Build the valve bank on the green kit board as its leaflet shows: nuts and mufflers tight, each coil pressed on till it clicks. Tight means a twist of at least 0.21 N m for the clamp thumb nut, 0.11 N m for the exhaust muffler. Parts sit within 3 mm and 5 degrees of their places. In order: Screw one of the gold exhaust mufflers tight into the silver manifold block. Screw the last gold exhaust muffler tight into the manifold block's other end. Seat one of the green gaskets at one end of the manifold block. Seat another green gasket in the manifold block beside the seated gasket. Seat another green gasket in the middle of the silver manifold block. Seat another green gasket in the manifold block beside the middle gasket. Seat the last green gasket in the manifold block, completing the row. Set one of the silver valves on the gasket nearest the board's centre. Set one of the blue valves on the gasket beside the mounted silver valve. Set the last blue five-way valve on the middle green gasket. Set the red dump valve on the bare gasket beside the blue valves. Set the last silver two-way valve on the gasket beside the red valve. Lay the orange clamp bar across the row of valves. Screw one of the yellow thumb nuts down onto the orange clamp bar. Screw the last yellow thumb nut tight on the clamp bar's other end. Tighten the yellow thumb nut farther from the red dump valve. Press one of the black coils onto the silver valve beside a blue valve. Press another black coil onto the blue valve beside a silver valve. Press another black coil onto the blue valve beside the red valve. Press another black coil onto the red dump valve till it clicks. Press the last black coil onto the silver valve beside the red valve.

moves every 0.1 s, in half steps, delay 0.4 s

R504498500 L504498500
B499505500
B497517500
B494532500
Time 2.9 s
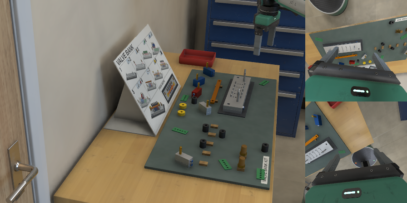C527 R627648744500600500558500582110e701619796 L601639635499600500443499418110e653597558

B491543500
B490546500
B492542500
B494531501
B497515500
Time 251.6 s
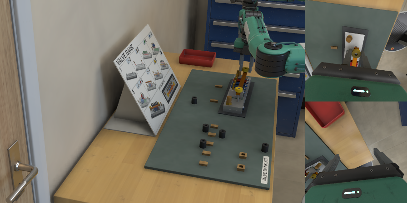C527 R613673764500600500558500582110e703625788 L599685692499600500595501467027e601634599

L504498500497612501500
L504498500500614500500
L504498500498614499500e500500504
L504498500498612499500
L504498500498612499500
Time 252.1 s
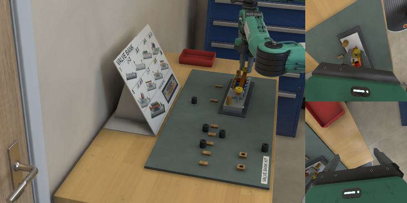C527 R613673764500600500558500582110e703626787 L599685692499600500557501418027e601634599

L504498500497612501500e499500506
L504498500497612501500
L504498500497612501500e499498506
L504498500497612501500
L503498499497612501500e499496506
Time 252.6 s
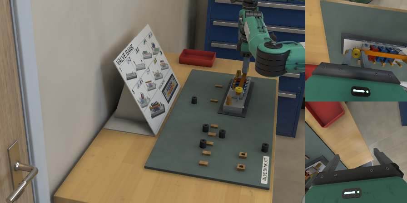C527 R613673763500600500558500582110e703625788 L599685692499600500459500409027e601634599

L503498499499614502500
L503498499499614502500
L503498499499612502500e500500504
L503498499499612502500
L503498499499612502500
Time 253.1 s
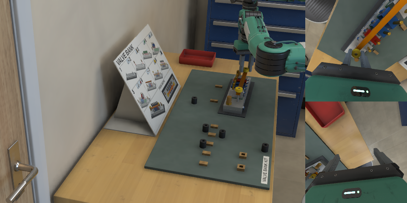C527 R613673764500600500558500582110e703626788 L599685692499600500401499488027e601633599

L503498499499612502500e499494506
L503498499499612502500
L503498499499612502500
L503498499499612502500
L503498499499612502500e500498509
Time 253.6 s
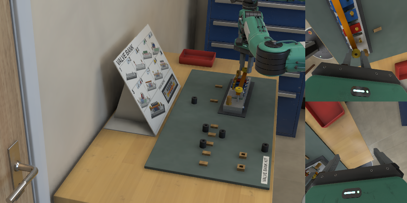C527 R613673764500600500558500582110e703625788 L599685692499600500439500580027e601633599

L503498499498612499500
L503498499498612499500
L503498499499612502500e499498506
L503498499499614502500
L503498499499588502500
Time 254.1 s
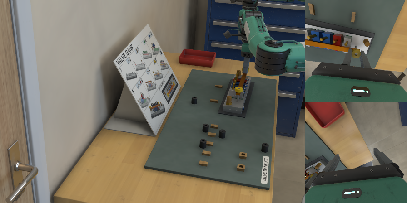C527 R613673764500600500558500582110e703626787 L599685692499600500527500596027e601632599

L503498499499544502500
hold
hold
L504498500499500502514
hold
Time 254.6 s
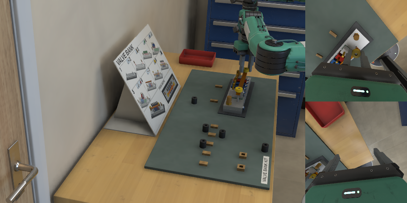C527 R613673764500600500558500582110e703626787 L599685692499600500596501527027e601632599

hold
hold
L502498501500492500500
L502498501500454500500
L502498501500412500500e499498502
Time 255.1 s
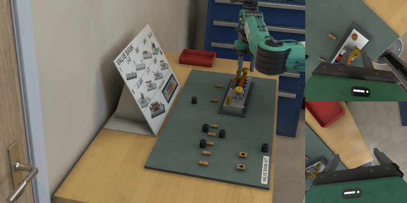C527 R613673764500600500558500582110e703626787 L600685692499600500599501517041e601632599

L503498499500392500500
L503496499500388500500
L502498501502388501500
L502498501502388501500e500502504
L503498499500388500500
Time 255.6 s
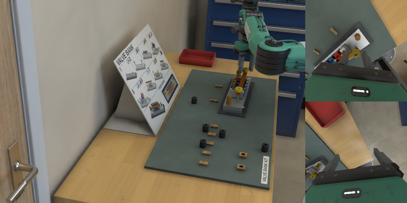C527 R613673764500600500558500582110e703626787 L600685692499600500592501539041e601632599

L503498499500388500500e499498502
L503500499502388501500
L502496501502388501500
L502496501500388500500e499500502
L503498499501388498500
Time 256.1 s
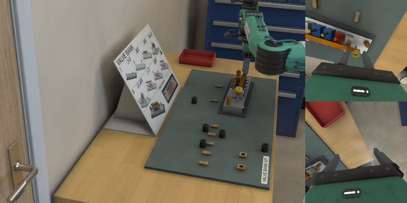C527 R613672764500600500558500582110e703625787 L600685692499600500505500600041e601632599

L503498499500388500500
L503498499500388500500
L503498502500388500500e499500502
L502498501502388501500
L502498501502388501500
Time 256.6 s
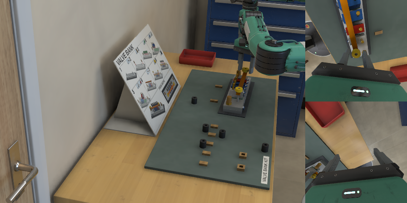C527 R613673764500600500558500582110e703626787 L600685692499600500417499555041e601632599

L503498499500388500500
L503498499501386498500e500500504
L503498499502388501500
L503498499502388501500
L504500500500388500500e499504502
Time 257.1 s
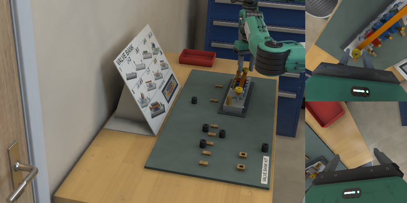C527 R613673764500600500558500582110e703626787 L600685692499600500410499457041e601633599

L502498501501388498500
L502496501500388500500
L503496499502388501500
L503498499502388501500e500500500
L503498499502388501500
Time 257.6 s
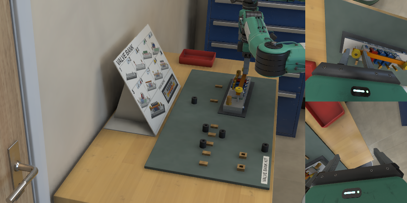C527 R613673764500600500558500582110e703626787 L600685692499600500481500402041e601634599

L502498501500394500500
L503500502500434500500
L502498501500476500500
hold
hold
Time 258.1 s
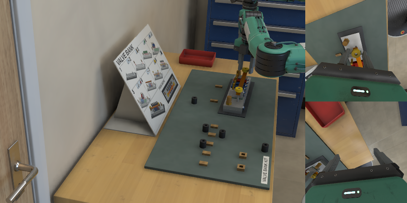C527 R613672763500600500558500582110e703626787 L600685692499600500574501433041e601634599

L503498499500500500460
hold
hold
hold
L503498499500508500500
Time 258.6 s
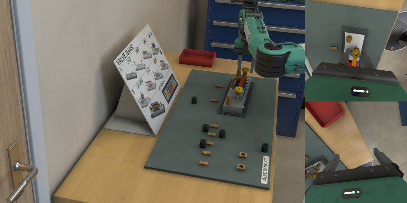C527 R613673764500600500558500582110e703626787 L600685692499600500594501467041e601635599

L503498499500546500500
L503498499500586500500e500496504
L503498499500608500500
L503498499499612502500
L503498499499612502500e499496506
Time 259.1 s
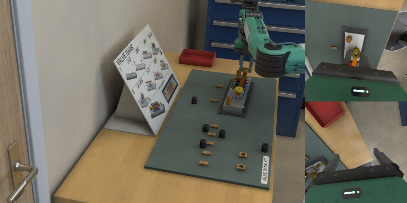C527 R613673764500600500558500582110e703626787 L600685692499600500594501467027e601635599

L503498499500612500500
L503498499498612499500
L503498499497612501500e499496506
L502498501499612502500
L503498499499612502500
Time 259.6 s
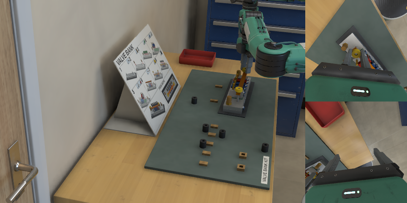C527 R613673764500600500558500582110e703626788 L600685692499600500529500404027e601634599

L503498499497612501500e500498509
L503498499497614501500
L502498501499614502500
L502498501499612502500
L503498499499612502500e499494506
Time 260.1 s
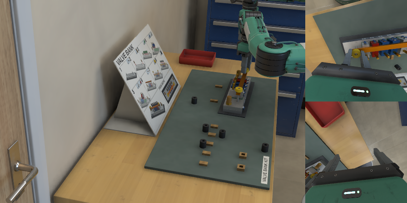C527 R613673764500600500558500582110e703626787 L600685692499600500441500419027e601634599

L503498499499612502500
L503498499499612502500
L503498499499612502500
L504498500499612502500e499494506
L504498500499612502500
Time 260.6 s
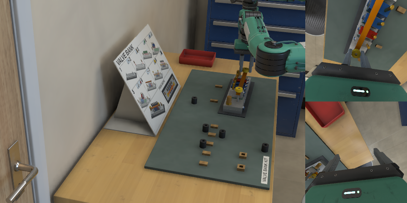C527 R613673764500600500558500582110e703625788 L599685692499600500400499509027e601633599

L504498500500614500500
L503498499500614500500
L503498499498612499500e499496506
L503498499497612501500
L503498499499612502500
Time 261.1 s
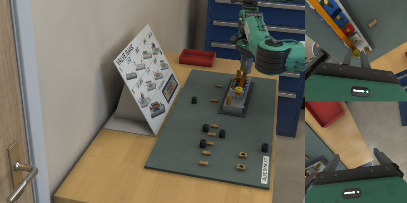C527 R613673764500600500558500582110e703626787 L599685692499600500466500594027e601632599

L503498499499612502500
L503498499499612502500e500496509
L503498499499604502500
L503498499499566502500
L503498499499526502500
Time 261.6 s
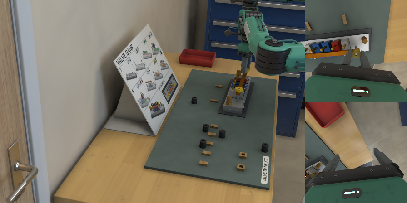C527 R613673764500600500558500582110e703626787 L599685692499600500564500577027e601632599

hold
hold
L503498499499500502515
L503498499499500502514
hold
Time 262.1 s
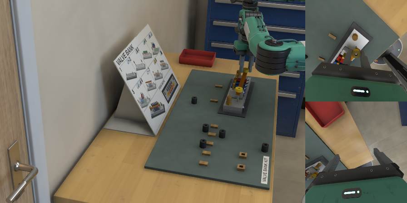C527 R613673764500600500558500582110e703626788 L599685692499600500598501517027e601632599

hold
L502498501500492500500
L502498501500454500500
L502498501500412500500e499498506
L504498500500392500500
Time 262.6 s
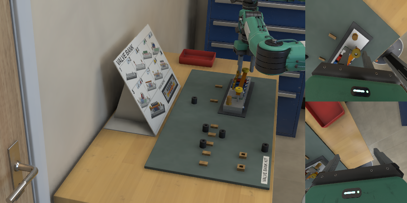C527 R613673764500600500558500582110e703626788 L600685692499600500599501517041e601632599

L503496499502388501500
L503498499502388501500
L503498499500388500500e499502502
L503498502500388500500
L502498501500388500500
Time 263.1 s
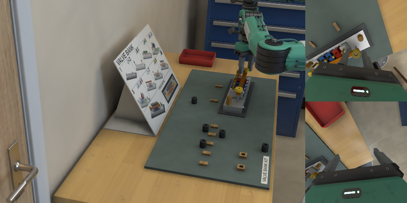C527 R613673764500600500558500582110e703626787 L600685692499600500576501565041e601632599

L502498501502388501500e500500504
L503498499502388501500
L503498499500388500500
L503500499501386498500e500506504
L502498501502386501500
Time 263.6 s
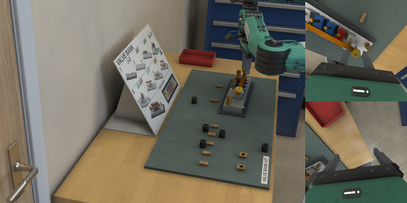C527 R613673764500600500558500582110e703626787 L600685692499600500484500599041e601633599

L503498499500388500500
L503498499500388500500e499498506
L502498501500388500500
L502496501502388501500
L503496502502388501500
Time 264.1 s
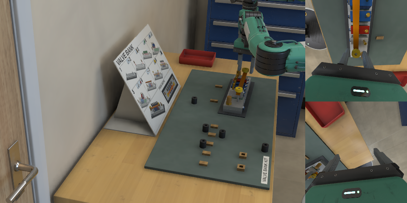C527 R613673764500600500558500582110e703625788 L599685692499600500407499536041e601633599

L503498499500388500500e500504504
L503498499501388498500
L503498499502388501500
L503500499502388501500e500502504
L502498501502388501500
